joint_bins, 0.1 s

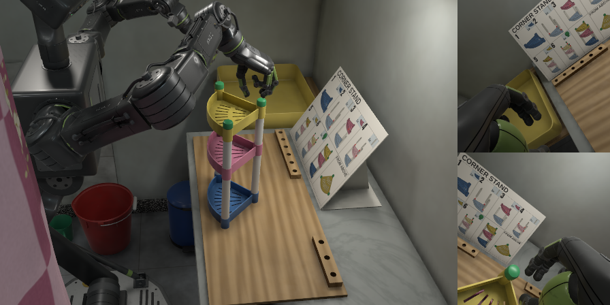R joints 126 27 -96 98 87 -82 72, 499 -54 395, 2 2 -100, 100 0 2, 25, tips 15 27 124, 23 66 125, 7 67 125, -10 40 66, -21 39 60. L joints 93 88 -69 128 -99 81 -139, 391 349 293, 0 0 -100, -100 0 0, 35, tips 15 -22 124, 23 -71 125, 7 -71 125, -10 -40 66, -21 -39 60. Torso joints 441. Base. Camera 300 -1072 957, 11 80 -59, 99 -12 2

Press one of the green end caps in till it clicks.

133 136 126 139 131 128 130 45 128 129 128 128 127 128 128 127 128 128 128 128 128 128 128 128 128 128 128 128 128 128 93 128 128 128 128 128 128 128 128 128 128 128 128 128 128 128 128 128 128 128
